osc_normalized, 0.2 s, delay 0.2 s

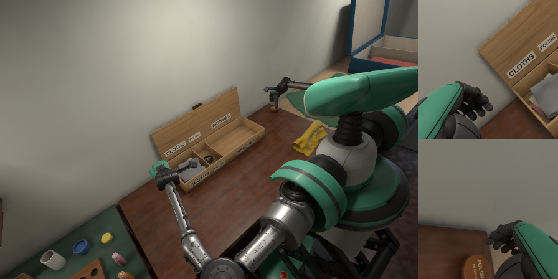R 664 -486 865, 1 1 -100, 83 -55 1, 75, tips 15 2 124, 21 91 125, 4 92 125, -12 93 122, -27 91 108. L 512 413 1028, 29 -5 -95, -94 16 -30, 49, tips 15 -14 124, 21 -79 125, 4 -79 125, -13 -79 121, -28 -82 109. Base. Camera -99 560 1692, 64 -40 -65, -63 -76 -15

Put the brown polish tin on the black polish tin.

[0.000, -0.002, -0.002, 0.000, 0.000, 0.000, -0.57, 0.000, 0.000, 0.000, 0.000, 0.000, 0.000, 0.000, 0.000, 0.000, 0.000, 0.000, 0.000, 0.000, 0.000, 0.000, 0.000, 0.000, 0.000, 0.000, 0.000, 0.000, -0.03, 0.000, 0.000, 0.000, 0.000, 0.000, 0.000, 0.000, 0.000, 0.000, 0.000, 0.000, 0.000, 0.000, 0.000, 0.000, 0.000, 0.000, 0.000]
